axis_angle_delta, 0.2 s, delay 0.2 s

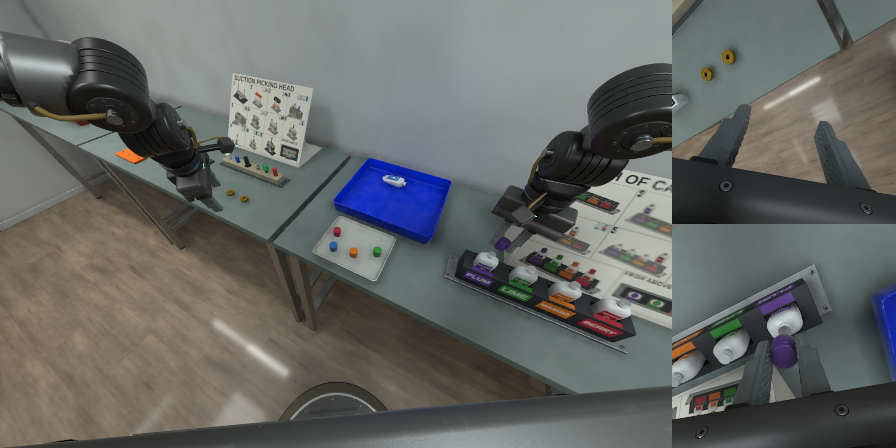R 403 -395 152, 0 0 -100, 72 69 0, 23. L 576 261 183, 35 0 -94, -92 -20 -34, 62. Base. Camera 129 -6 544, 67 -5 -74, -7 -100 0

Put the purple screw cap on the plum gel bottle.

right position: 0.0 0.1 -3.1; gripper: 0.0
left position: 0.0 0.0 0.0
